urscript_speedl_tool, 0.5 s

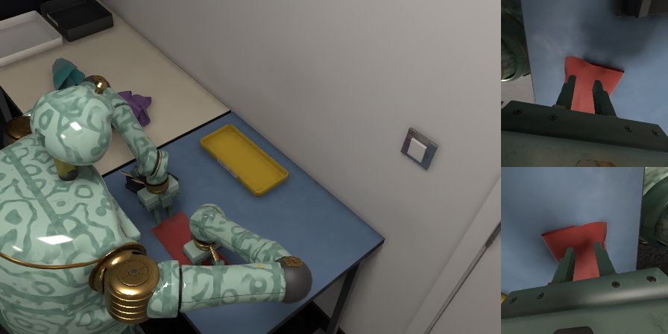R -63 1223 773, -6 100 7, -78 0 -63, 33. L -192 1222 928, 7 99 -10, 77 1 64, 30. Base. Camera 1282, 4 73 68, 100 -5 0

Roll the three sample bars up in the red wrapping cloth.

speedl(in_tool([0.004, -0.007, 0.001, 0.01, 0.00, 0.00]), a=5) # right
rq_move(186) # right
speedl(in_tool([0.004, 0.006, 0.000, 0.00, 0.00, 0.00]), a=5) # left
rq_move(186) # left
set_base([0.000, 0.000, 0.000])
